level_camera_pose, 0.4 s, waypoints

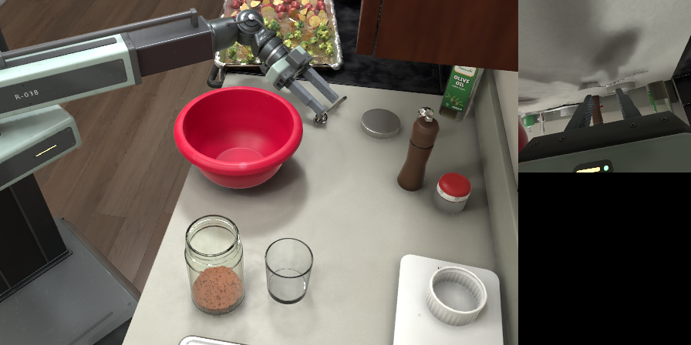R 153 782 981, 71 44 -55, 62 0 79, 46. Camera 821, 0 72 69, 100 0 0
R538696495571544445562500579046

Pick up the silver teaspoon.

R544695506536543417592500540046
